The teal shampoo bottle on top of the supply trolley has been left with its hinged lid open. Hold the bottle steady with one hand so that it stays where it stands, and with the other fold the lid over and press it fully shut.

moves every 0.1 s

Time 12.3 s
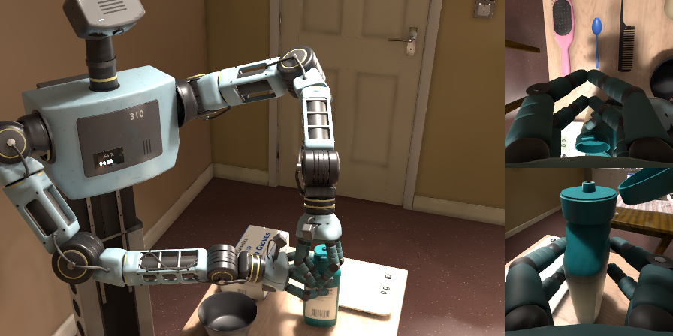C529 R535700496597521508508500400042t519473631i519530631m481529631r481471631e405684494 L530681470499594465407512536000t519505631i519492630m481493630r481507630e525605562

Rt500513496i500478494m500479494r500521494
hold
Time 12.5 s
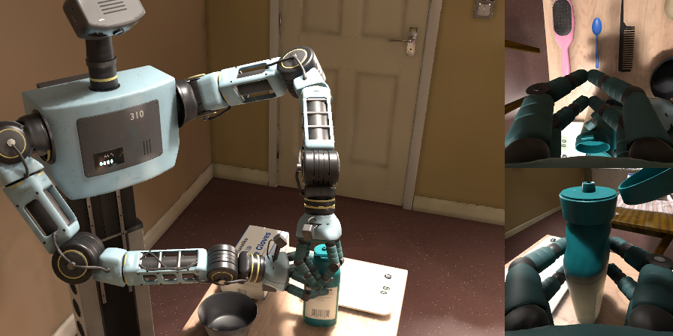C529 R535700496597521508508500400040t519474630i519530631m481528631r481472631e405684494 L530681470499594465407512536000t519505631i519492630m481493630r481507630e525605562

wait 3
R498499501
hold
hold
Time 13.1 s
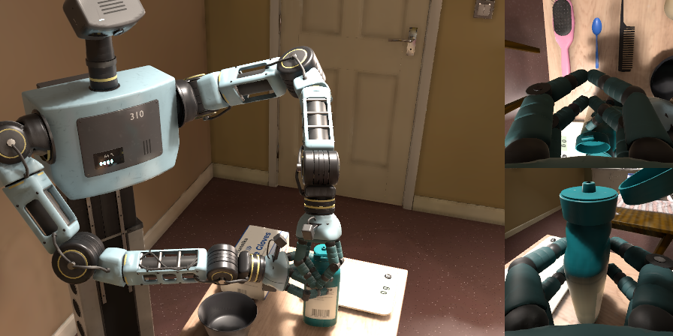C529 R535700496597521508508500400040t519474630i519530631m481529631r481472631e405685494 L530681470499594465407512536000t519505631i519492630m481493630r481507630e525605562

L499497508
L500493516
